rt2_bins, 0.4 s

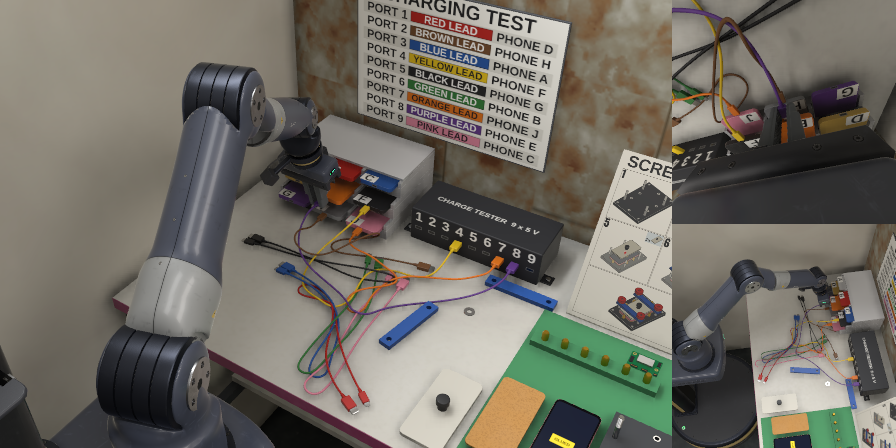R 667 185 72, 26 -1 -96, 1 100 -1, 11. Base. Camera -325 -537 980, 65 44 -62, 55 -83 -2

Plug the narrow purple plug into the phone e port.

0 136 128 128 128 128 128 255 128 128 128
